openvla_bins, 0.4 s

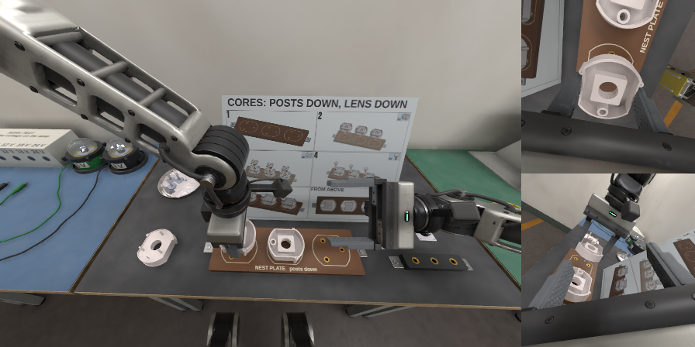R 132 69 307, -100 0 0, 0 -100 -1, 93. L -48 127 358, 0 70 72, -3 72 -70, 60. Base. Head 0 46. Camera 1216, 0 -70 -72

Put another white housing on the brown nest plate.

129 128 128 129 128 128 215 128 131 131 128 128 128 116 128 128 128 128 128
